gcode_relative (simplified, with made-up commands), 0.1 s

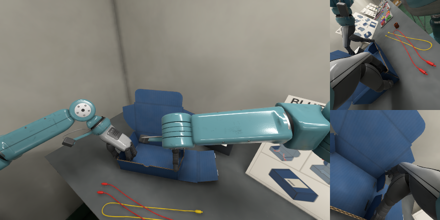R 554 3 875, 8 -2 -100, 97 -22 8, 96, tips 8 -30 114, 21 106 124, 4 107 125. L 517 204 838, 6 0 -100, 6 100 0, 15, tips 15 -27 124, 21 -57 125, 5 -58 125. Base. Head 8 31. Camera 220 12 1245, 85 11 -52, 13 -99 0

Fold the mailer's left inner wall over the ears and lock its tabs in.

T1 G91 G1 X-0.3 Y0.1 Z-2.5 A0.0 B0.4 C-0.1 S96.0
T2 G91 G1 X0.0 Y0.0 Z0.0 A0.0 B0.0 C0.0 S0.4
